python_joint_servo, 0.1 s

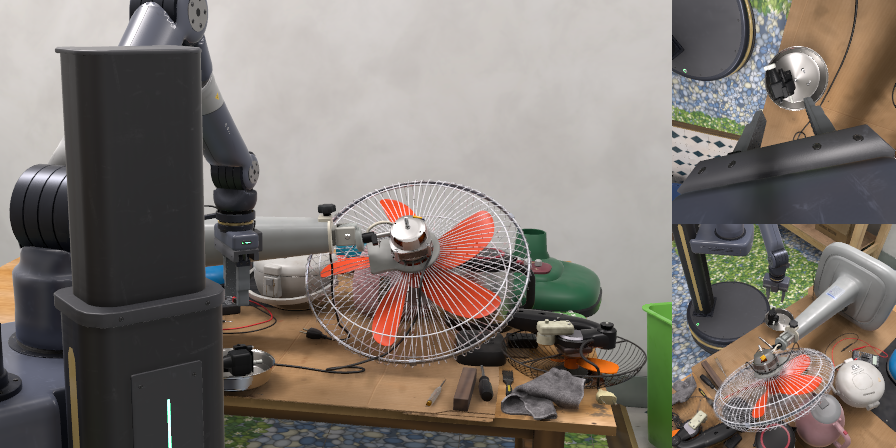R joints 57 52 86 0 42 44, 318 -393 182, 0 0 -100, 98 -19 0, 57. Torso joints 470. Camera -1120 416 683, 79 -57 -22, -58 -82 1
arm.servo_j([0.990, 0.902, 1.504, -0.001, 0.740, 0.771])
arm.gripper.move(0.057)
torso.move(0.470)

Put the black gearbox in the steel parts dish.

finish()
